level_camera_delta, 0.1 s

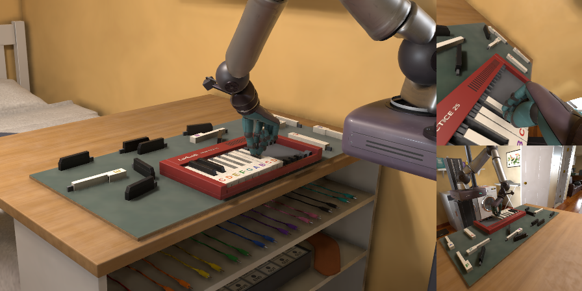R 108 441 1268, 0 100 1, 70 -1 72, 0, tips 15 40 125, 23 49 125, 6 52 125, -10 40 66, -22 39 60. Base. Camera 496, 1 32 95, 100 -3 0

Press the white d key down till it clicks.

R502514500499500500500t501507498i500498500m500497500r500500497l501500497 B500500500
